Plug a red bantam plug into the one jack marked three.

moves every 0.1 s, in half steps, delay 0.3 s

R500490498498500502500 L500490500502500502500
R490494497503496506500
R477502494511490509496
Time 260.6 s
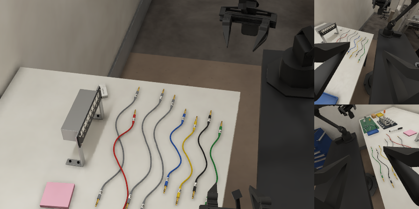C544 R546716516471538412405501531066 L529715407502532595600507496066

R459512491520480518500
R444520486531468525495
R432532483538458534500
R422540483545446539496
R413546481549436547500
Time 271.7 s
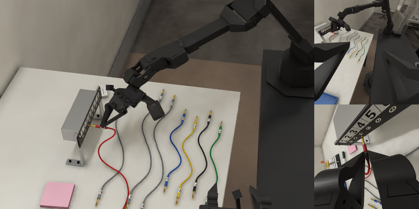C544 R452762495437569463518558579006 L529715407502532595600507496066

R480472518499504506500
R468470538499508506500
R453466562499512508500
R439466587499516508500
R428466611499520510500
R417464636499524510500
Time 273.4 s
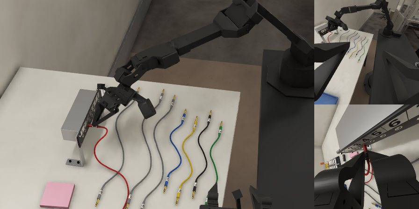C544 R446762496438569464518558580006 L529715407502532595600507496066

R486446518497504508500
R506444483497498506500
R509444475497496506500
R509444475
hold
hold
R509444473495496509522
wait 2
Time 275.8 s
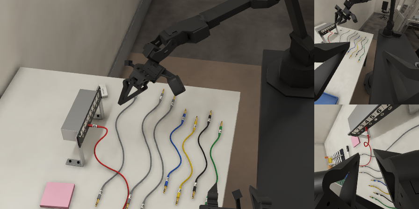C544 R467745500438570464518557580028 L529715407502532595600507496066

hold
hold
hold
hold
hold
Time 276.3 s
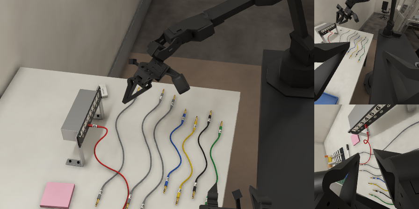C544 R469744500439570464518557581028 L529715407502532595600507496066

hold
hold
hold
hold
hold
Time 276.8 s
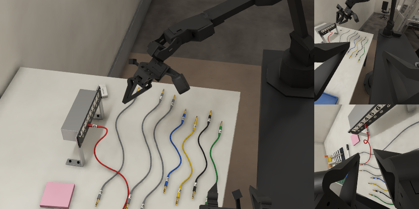C544 R469744500439570464518557581028 L529715407502532595600507496066

hold
hold
hold
hold
R502454500
done
